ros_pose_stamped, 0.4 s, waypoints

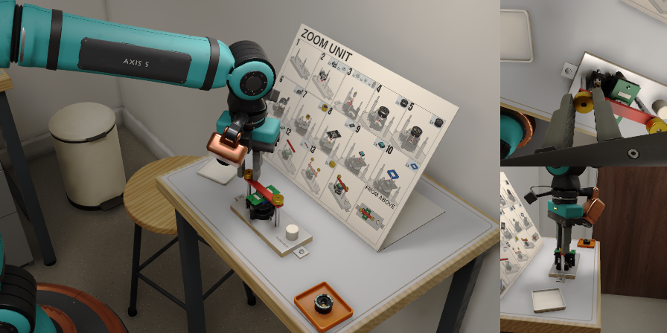R 522 -262 89, 0 0 -100, 47 -88 0, 20. Camera -97 -921 814, 54 57 -62, 72 -69 -1
pose: {position: {x: 0.5219, y: -0.2624, z: 0.0893}, orientation: {x: 0.970, y: 0.242, z: 0.002, w: 0.000}}
gripper: {position: 0.0203}

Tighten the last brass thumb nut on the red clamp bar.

pose: {position: {x: 0.5215, y: -0.2634, z: 0.0890}, orientation: {x: 0.989, y: -0.147, z: 0.001, w: 0.001}}
gripper: {position: 0.0003}
